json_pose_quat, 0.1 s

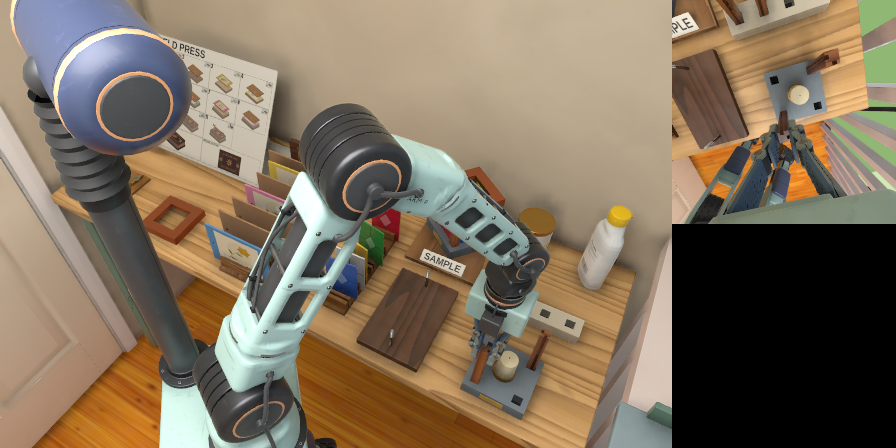R 440 98 956, 0 0 -100, 75 -67 0, 16. Base. Camera 117 -354 1846, 9 67 -73, 98 -17 -3
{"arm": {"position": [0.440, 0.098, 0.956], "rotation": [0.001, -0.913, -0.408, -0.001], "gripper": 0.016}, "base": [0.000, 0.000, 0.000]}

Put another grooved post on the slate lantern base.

{"arm": {"position": [0.440, 0.098, 0.957], "rotation": [0.001, -0.913, -0.408, 0.002], "gripper": 0.001}}
